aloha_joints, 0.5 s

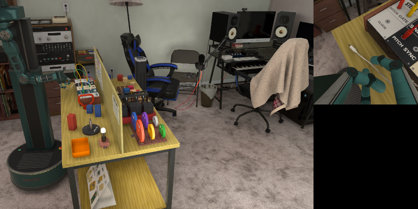R joints -96 3 95 71 -105 60, -139 306 890, -61 17 -77, 65 66 -37, 32, tips 0 30 106, 19 11 153, -19 11 152. Torso joints 744. Base. Camera 2096 829 1792, -89 12 -45, 12 99 3
[-1.673, 0.049, 1.667, 1.231, -1.827, 1.046, 0.22, 0.000, 0.030, 0.106, 0.019, 0.011, 0.153, -0.019, 0.011, 0.152, 0.744, 0.000, 0.000, 0.000]

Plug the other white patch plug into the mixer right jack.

[-1.755, 0.163, 1.442, 1.345, -1.745, 1.333, 0.21, 0.000, 0.030, 0.106, 0.019, 0.011, 0.153, -0.019, 0.011, 0.151, 0.744, 0.000, 0.000, 0.000]
